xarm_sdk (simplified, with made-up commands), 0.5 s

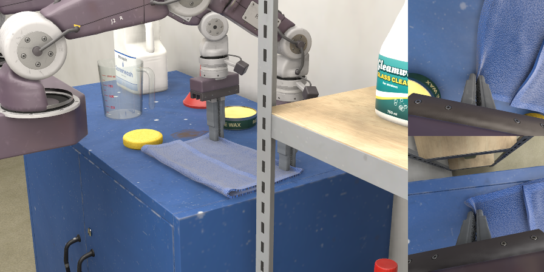R 556 -269 895, 0 0 -100, -99 -11 0, 5. L 530 -29 895, 0 -3 -100, -99 -11 0, 5. Camera -282 -1331 1425, 48 81 -33, 86 -52 -2
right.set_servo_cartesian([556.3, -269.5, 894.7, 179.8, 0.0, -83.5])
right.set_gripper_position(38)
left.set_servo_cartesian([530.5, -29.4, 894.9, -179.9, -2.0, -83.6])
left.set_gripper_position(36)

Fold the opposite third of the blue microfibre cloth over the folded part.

right.set_servo_cartesian([543.3, -271.4, 923.7, 179.8, 0.0, -83.5])
right.set_gripper_position(0)
left.set_servo_cartesian([517.2, -31.6, 923.7, -180.1, -1.9, -83.6])
left.set_gripper_position(0)
